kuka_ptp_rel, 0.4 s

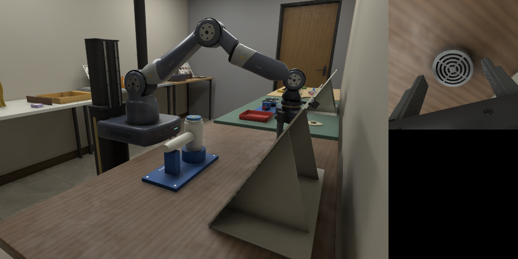R joints -8 64 49 1 67 -41, 667 92 895, 0 1 -100, 76 -65 0, 78. Torso joints 530. Base. Camera 783 -797 1183, -48 83 -28, 87 50 0

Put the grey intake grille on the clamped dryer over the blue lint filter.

PTP_REL {A1 -0.04, A2 0.50, A3 -0.07, A4 -0.09, A5 -0.45, A6 0.07}
